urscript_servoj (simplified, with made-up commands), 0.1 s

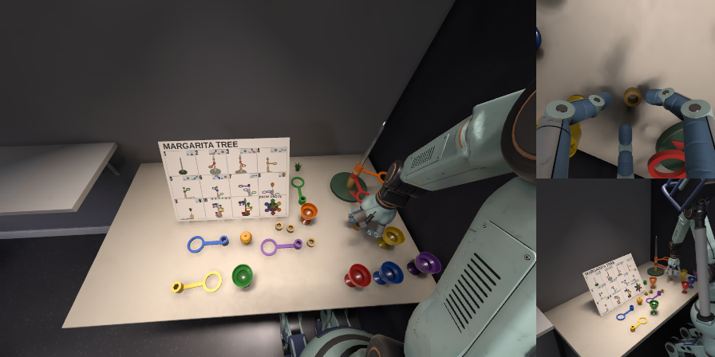R joints 23 13 128 9 29 -37, 314 -142 59, 0 0 -100, 99 11 0, 48, tips 0 -27 147, 30 17 147, -30 17 147. Torso joints 162. Base. Camera 55 205 666, 62 -4 -79, -6 -100 0
servoj([0.4016, 0.2268, 2.2419, 0.1653, 0.4997, -0.6458])
rq_move(169)
set_thumb([0.000, -0.027, 0.147])
set_index([0.030, 0.017, 0.147])
set_middle([-0.030, 0.017, 0.147])
set_torso([0.162])
set_base([0.000, 0.000, 0.0000])

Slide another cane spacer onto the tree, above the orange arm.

servoj([0.3929, 0.2776, 2.2455, 0.1593, 0.4469, -0.6367])
rq_move(170)
set_index([0.029, 0.017, 0.147])
set_middle([-0.030, 0.017, 0.146])
